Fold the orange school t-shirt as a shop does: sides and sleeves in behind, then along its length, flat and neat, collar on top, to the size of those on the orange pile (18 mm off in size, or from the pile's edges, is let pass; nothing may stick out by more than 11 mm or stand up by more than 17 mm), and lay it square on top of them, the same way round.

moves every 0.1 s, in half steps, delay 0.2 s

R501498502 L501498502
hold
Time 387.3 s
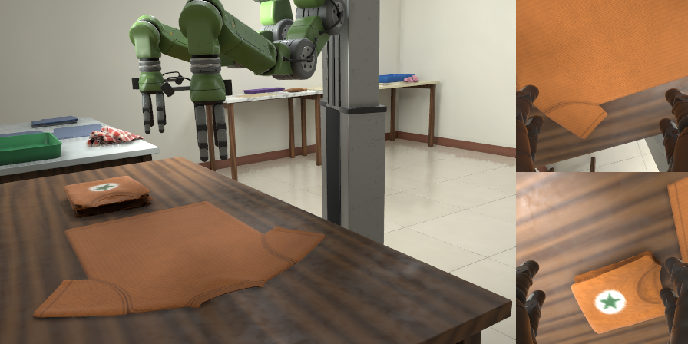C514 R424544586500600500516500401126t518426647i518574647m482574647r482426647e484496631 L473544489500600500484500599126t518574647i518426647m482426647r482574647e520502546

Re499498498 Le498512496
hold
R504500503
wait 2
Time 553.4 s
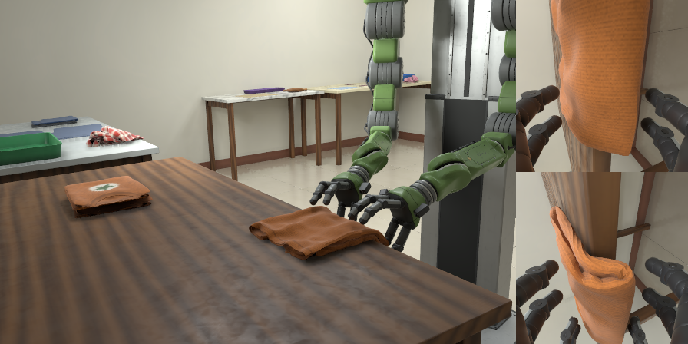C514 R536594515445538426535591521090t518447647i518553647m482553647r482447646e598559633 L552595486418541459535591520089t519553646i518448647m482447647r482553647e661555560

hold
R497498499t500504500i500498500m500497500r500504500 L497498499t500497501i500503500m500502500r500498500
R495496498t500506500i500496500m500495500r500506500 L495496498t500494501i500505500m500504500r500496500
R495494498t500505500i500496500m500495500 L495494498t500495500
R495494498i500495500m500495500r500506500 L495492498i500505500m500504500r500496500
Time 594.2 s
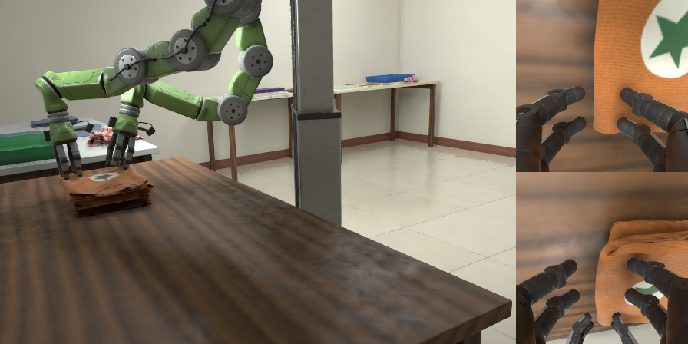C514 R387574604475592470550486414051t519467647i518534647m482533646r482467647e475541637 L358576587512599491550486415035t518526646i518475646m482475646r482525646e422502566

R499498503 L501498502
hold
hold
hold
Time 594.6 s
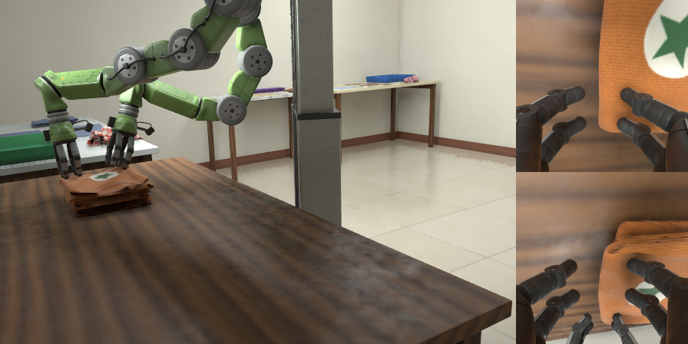C514 R386574605474592471550487414051t519467647i518534647m482533646r482467647e475540637 L357576589512599492550487414035t518526646i518475646m482475646r482525646e421501566

R503496501t500494500i500505500m500505500r500495500 L504496498t500504502i500496502m500496502r500504502
R504490503t500489500i500511500m500511500r500489500 L504492498t500521504i500479504m500478504r500522504
R505484504t500484500i500516500m500516500r500484500 L506486499t500540502i500459502m500461503r500539503
R506478506t500483500i500518500m500518500r500482500 L508482498t500541498i500457498m500458499r500542499
R506472511503498501500t500482500i500518500m500519500r500481500 L510478497501500502500t500526497m500470496r500530496
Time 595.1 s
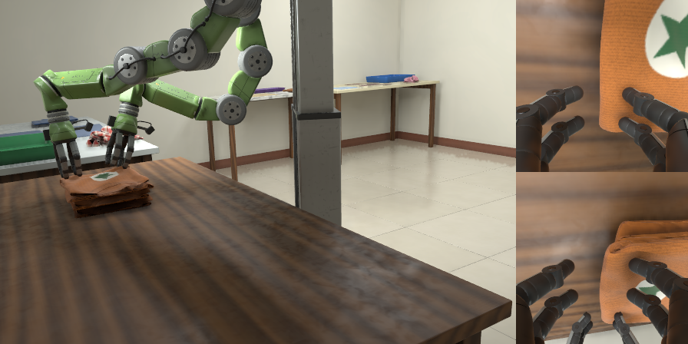C514 R386574605474592471550487414056t519464647i518536647m482535646r482465647e475540637 L357576589511599492550487414040t518528648i518473647m482473647r482527647e421501566

R507468512503496501500t500483500i500518500m500519500r500481500 L512472496t500512497
R509464518504494498500t500481500i500518500m500519500r500481500 L518466495501500502500t500505498
R510462522505490497500t500489500i500514499m500514499r500486499e487492498 L521462493502500504500t500503499e524512490
R510464527507488496500t500494500 L527462490504500503500
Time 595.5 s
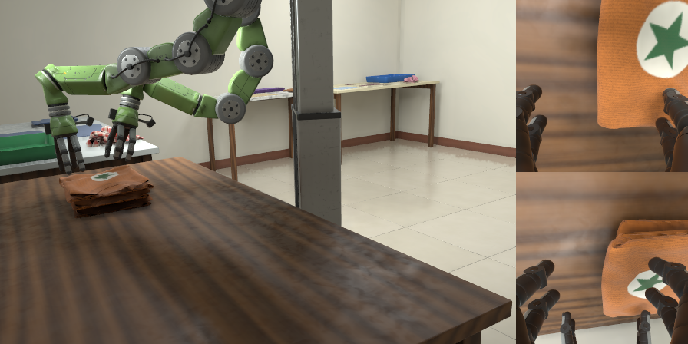C514 R387569607474592472551488415098t519443647i518557647m482557647r482443647e474539637 L358572588510599492550488414126t518571648i518429648m482429648r482570648e424502565

R510466531509486495500t500496499m500503500 L532460488504500503500t500499500
R512468535511482494500t500497499r500499500 L537458485502500504500
R512472532512480493500i500501500 L542460482502500504500t500499500
R512476532512480493500 L544460481504500503500
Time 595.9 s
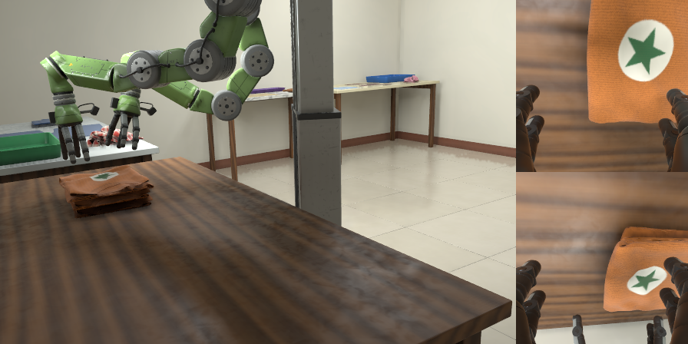C514 R389560614479594474558491419126t519427647i518573646m482574646r482427646e471536637 L364563586507600495551492414126t518575646i518426647m482426647r482573647e432505562

R513480529515478494500 L548462479504500503500
R511486526515478494500 L549466476504500503500
R510490522514478492500 L548470475502500504500
R509492518514478492500 L548474475501500502500
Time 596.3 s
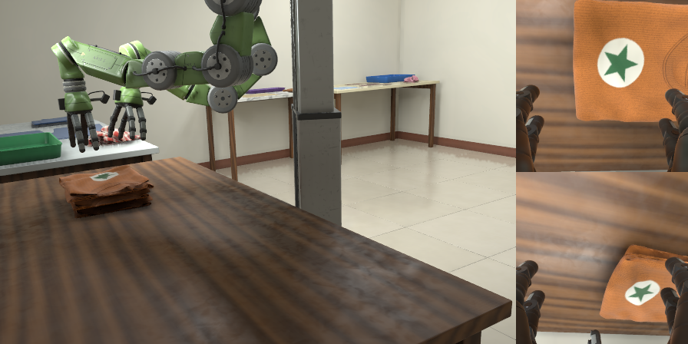C514 R392555621487597480570495429126t519425646i518574646m482574647r482426646e469529638 L373554583503600497551496414126t518574646i518426647m482426647r482573647e442505557

R508494511513478495500 L546480476
R506498508513478495500 L541484476502500499500
R505498504513480495500 L537488476e531508486
R503498501512484496500 L532492479e523514488
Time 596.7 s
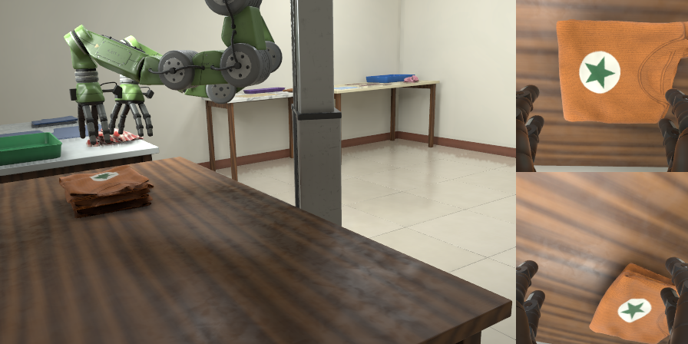C514 R394553625493599488580498440126t519425646i518574646m482574647r482426646e468522638 L382548578500600499551499414126t518574646i518426647m482426647r482573647e453505553

R502498499510486497500 L528496480
R502500499507488496500 L523498483
R502500499505490497500 L518498486500500500500
R502498499504492500500 L511498492e507508496
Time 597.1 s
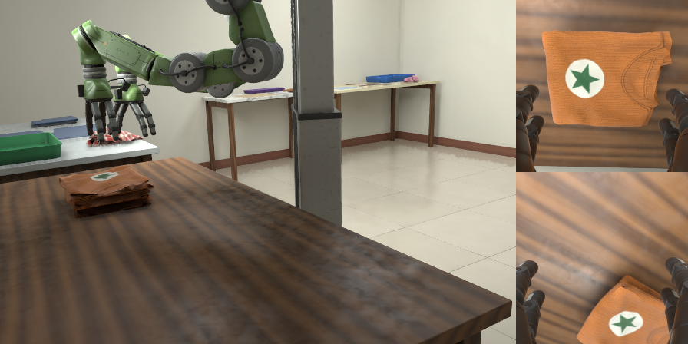C514 R395553626498600496587500451126t519425646i518574646m482574647r482426646e467518637 L389546573500600500550500414126t518574646i518426647m482426647r482573647e460507550

Re504476498 L509500495e499510498
R503500501502498499500
hold
L502498499
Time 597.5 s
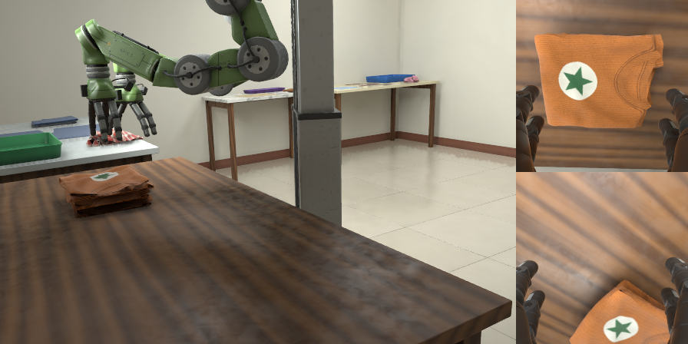C514 R395553626500600500591500458126t519425646i518574646m482574647r482426646e467517636 L392546570500600500551500414126t518574646i518426647m482426647r482573647e462509549

L502498499
Lr500501500
Lt500505498i500495498m500495498r500505498
Lt500514492i500485492m500485492r500514492
Lt500522485i500477486m500477486r500523486
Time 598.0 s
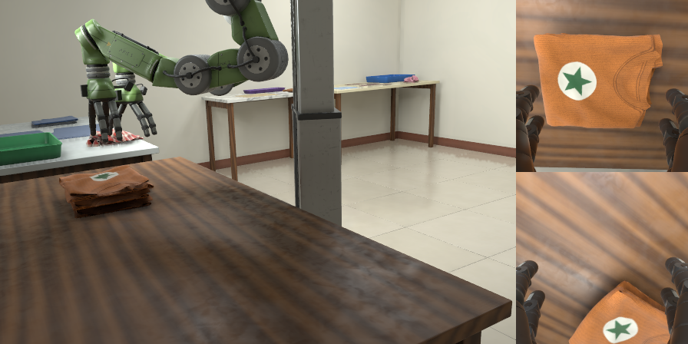C514 R395553626500600500591500458126t519425646i518574646m482574647r482426646e466517636 L392546570500600500551500414126t518574646i518426647m482426647r482574647e462509549

Lt500523483i500476484m500476484r500524484
hold
Lt500506494
hold
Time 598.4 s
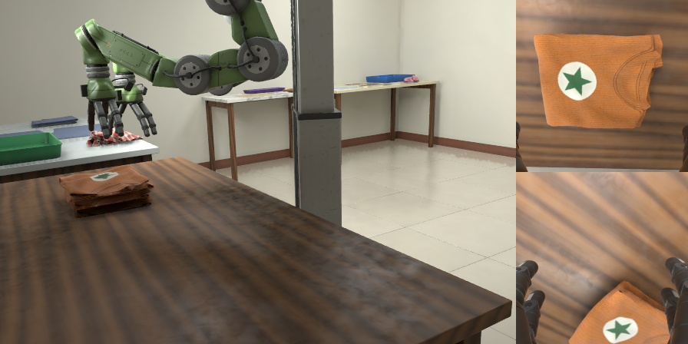C514 R395553626500600500591500458126t519425646i518574646m482574647r482426646e466517636 L392546570500600500551500414126t518595633i518406635m482406635r482594635e462509549

hold
L502500499500498500500t500497502i500503502m500503502r500497502
L502500499500496500500t500492507i500509505m500509505r500491505
L503500496500494500500t500488510i500513508m500513508r500487508
L504500495500492500500t500492506i500511507m500511507r500489507
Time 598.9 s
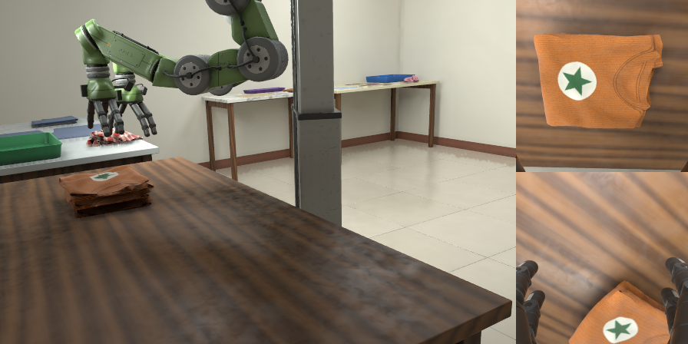C514 R395553626500600500591500458126t519425646i518574646m482574647r482426646e466517636 L392546570500600500551500414126t518601627i518398629m482398629r482602629e462509549

L503502494500488500500i500504502m500504502r500496502
L503502494500486500500t500498501i500503502m500503502r500497502
L502504492500484500500i500504502m500504502r500496502
L504506491500480500500t500495503i500510505m500510505r500490505
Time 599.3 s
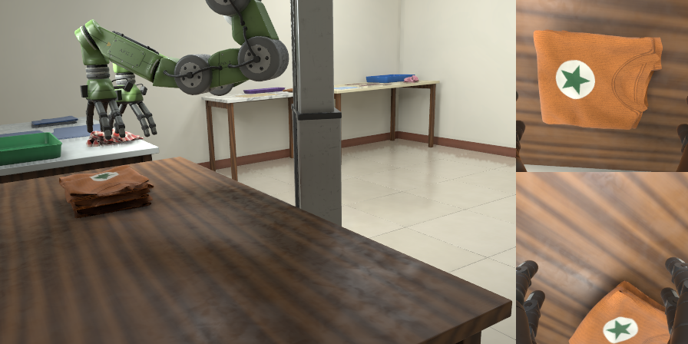C514 R395553626500600500591500458126t519425646i518574646m482574647r482426646e466517636 L392546569500600500556500417126t518590636i518411637m482411637r482589637e462509548

L504506491500476500500t500491504i500516507m500516507r500484507
Re505482502 L503506489500476500500t500502499i500498499m500498499r500503499e501514497
L503508489500474500500t500500501i500500501m500500501r500500501
L503510489498472501500t500498503i500497500m500497500r500503500
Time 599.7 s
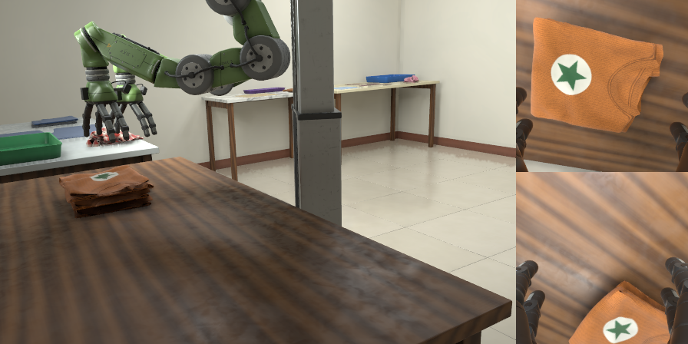C514 R395553626500600500591500458126t519425646i518574646m482574647r482426646e466517636 L393548568500600500568500427126t518585639i518420641m482420641r482580641e463508547

L505512488498470501500t500500501i500495498m500495498r500504498
L503512489500468500500t500502499
L502514487500466500500
L502514487501466502500
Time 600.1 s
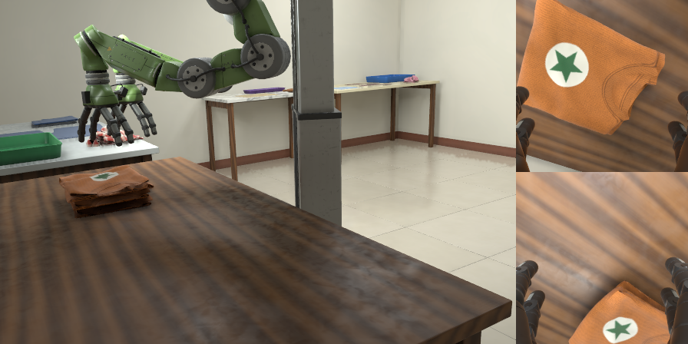C514 R395553626500600500591500458126t519425646i518574646m482574647r482426646e467514636 L393550565500600499582499443126t518584641i518418641m482418641r482582641e464511547

L505516488501466502500
L506518490500466500500
L503520489500466500500
L502520490500466500500
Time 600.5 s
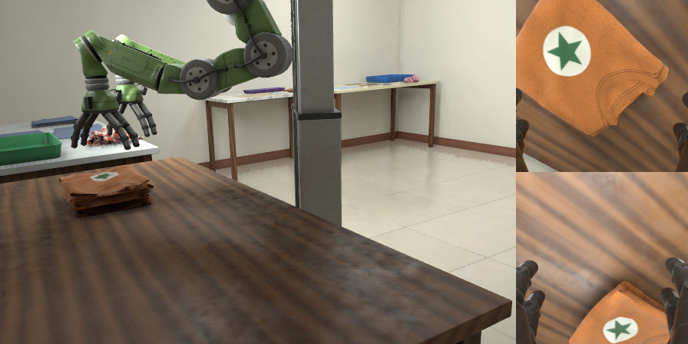C514 R395553626500600500591500458126t519425646i518574646m482574647r482426646e467514636 L393553563500600500593500463126t518587639i518413639m482413639r482586639e466512546

L502522492500466500500
L504522491500466500500
L504522491500466500500e505514497
L503524494498468501500
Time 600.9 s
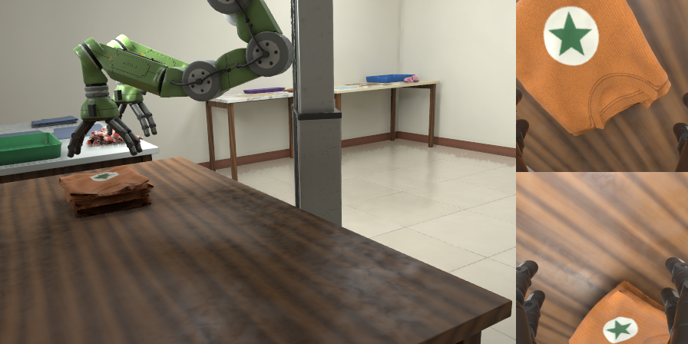C514 R395553626500600500591500458126t519425646i518574646m482574647r482426646e467514636 L394558560501600500600499493126t518587638i518413639m482413639r482586639e467512545

L502522495498470501500
L502520495501472502500
L502522495501472502500
L502520495500474500500
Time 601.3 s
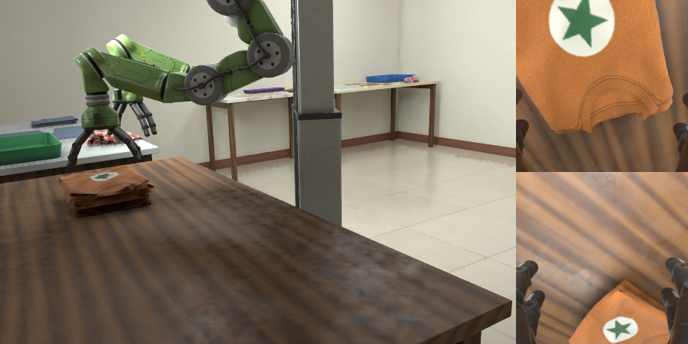C514 R395553626500600500591500458126t519425646i518574646m482574647r482426646e467514636 L394564559501600499598499518126t518587638i518413639m482413639r482586639e468515544

L503518496500478500500
L501518497500480500500
L502516499500482500500
L502512499500484500500
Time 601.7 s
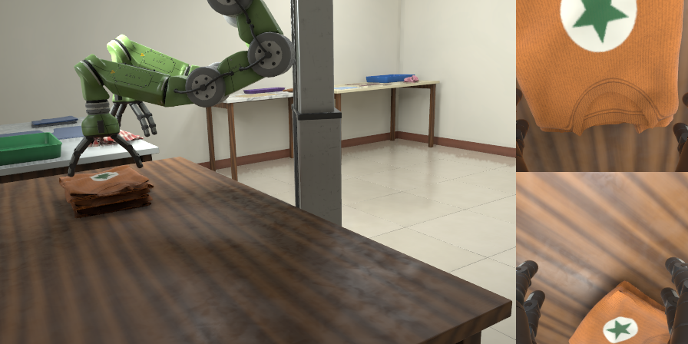C514 R395553626500600500591500458126t519425646i518574646m482574647r482426646e467514636 L394568558501600500593499537126t518587638i518413639m482413639r482586639e469516544

L502510499499488503500
L502508499499490503500
L502504499500494500500
L502502499
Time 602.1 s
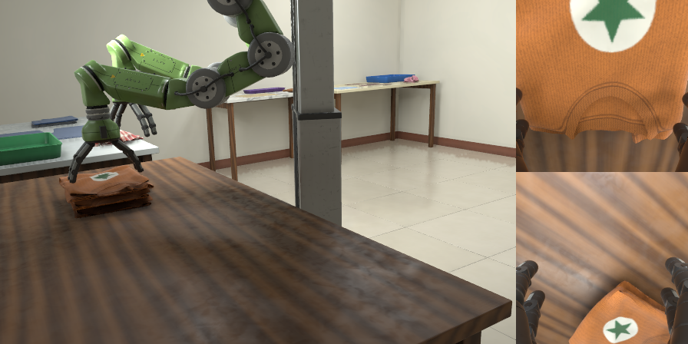C514 R395553626500600500591500458126t519425646i518574646m482574647r482426646e467514636 L394572557501600500588500548126t518587638i518413639m482413639r482586639e469517544

L502500499500498500500
hold
hold
L503502501
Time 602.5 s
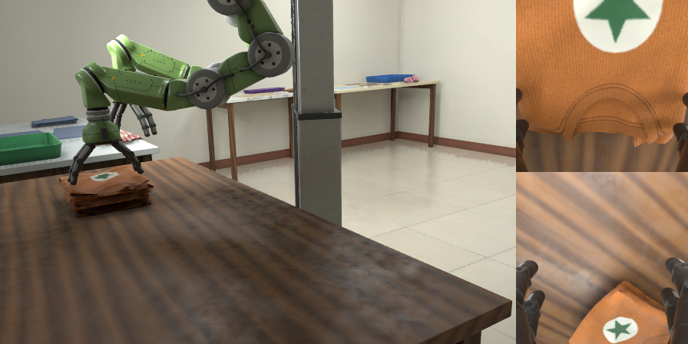C514 R395553626500600500591500458126t519425646i518574646m482574647r482426646e467514636 L394573557501600500586500551126t518587638i518413639m482413639r482586639e469517544

L503506501
L503512501
L503516501
L503520501
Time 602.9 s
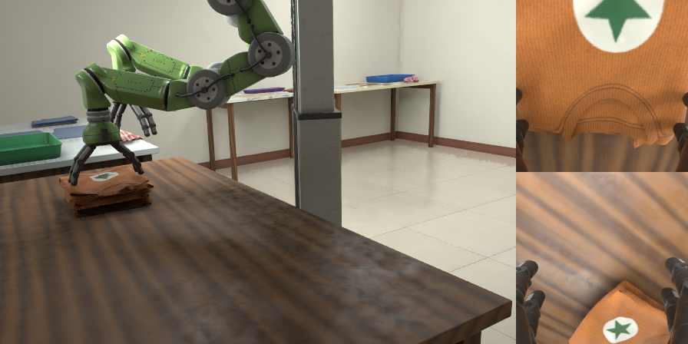C514 R395553626500600500591500458126t519425646i518574646m482574647r482426646e467514636 L394573557501600500586500551126t518587638i518413639m482413639r482586639e469517544

L502522499499500503500
L502522499
L503518501
L503514501
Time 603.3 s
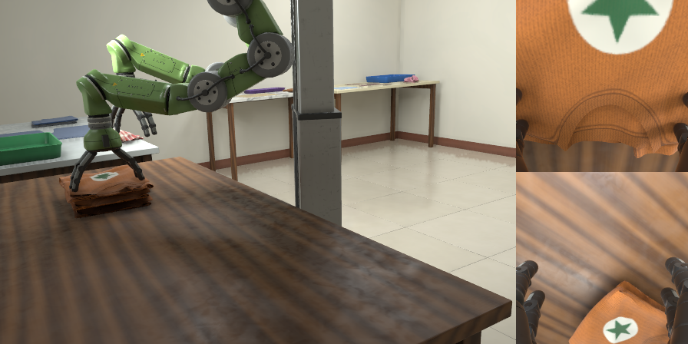C514 R395553626500600500591500458126t519425646i518574646m482574647r482426646e467514636 L394578557500600499586500551126t518587638i518413639m482413639r482587639e470519544

L503512501
Lt500499501
Lt500498501i500501500m500501500
hold
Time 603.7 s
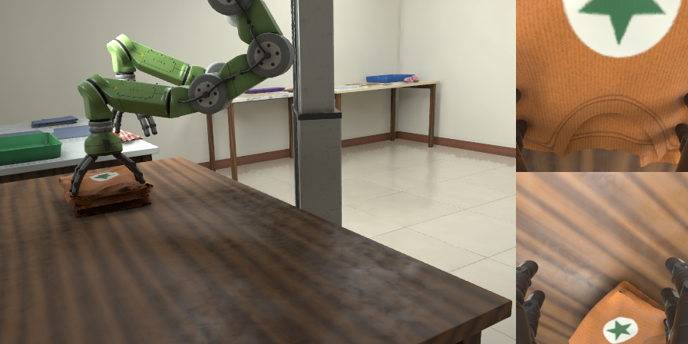C514 R395553626500600500591500458126t519425646i518574646m482574647r482426646e467514636 L394580557500600499586501551126t518588638i518412638m482412638r482588638e470520544

Lr500498501
Lt501497501
L504506500
L504504500t501497502r500497502
L503502501t500497502i500504502m500504502r500495503
L503500501t500494503i500509504m500509504r500491504
Lt500493504i500512506m500512506r500488506
L504504498t500494503i500509504m500508504r500491504
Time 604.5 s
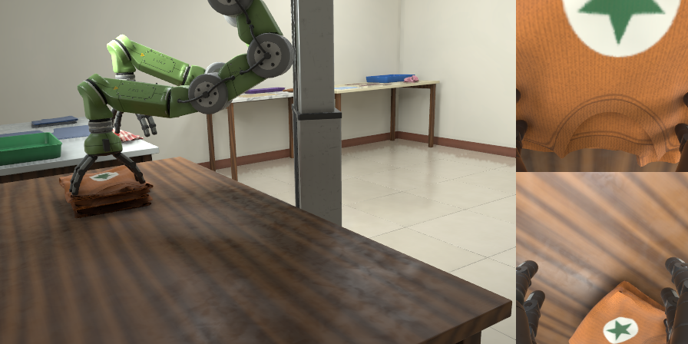C514 R395553626500600500591500458126t519425646i518574646m482574647r482426646e467515636 L394580557500600500586500551126t519587638i518413638m482413638r482587638e470520544

L505504497t500496502i500506503
L507506496i500503501m500502501r500496502
L506506494t500499500i500500501m500500501r500498501
L507506492t500501500i500499500m500499500r500500501
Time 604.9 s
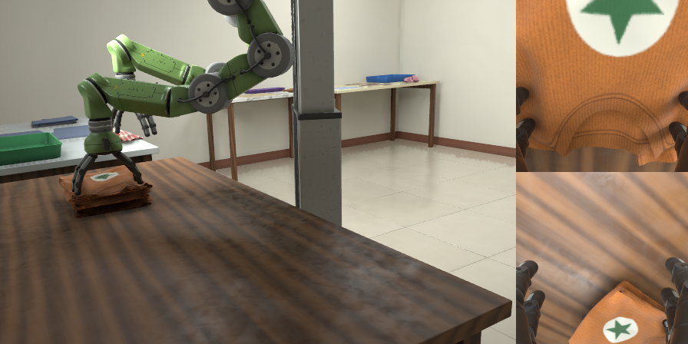C514 R395553627500600500591500458126t519425646i518574646m482574647r482426646e467514636 L394579557500600500586500551126t518583640i518419641m482419641r482582641e470520544

L507506492i500499500m500499499
L507506492
Lt500499501m500499500
L506506494i500499500r500499500
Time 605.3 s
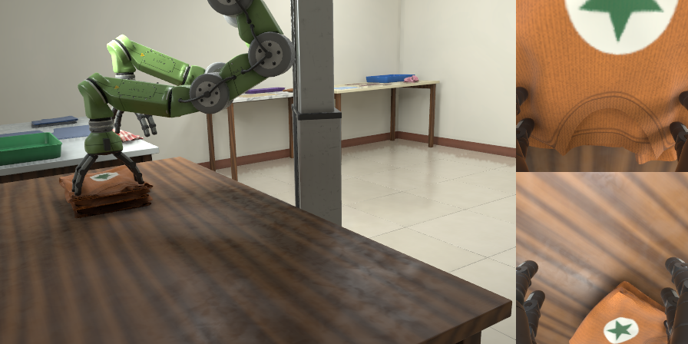C514 R395553627500600500591500458126t519425646i518574646m482574647r482426646e467514636 L394579557500600500586501551126t519585640i518418641m482418641r482583641e471520543

L506506494m500499500
hold
hold
hold
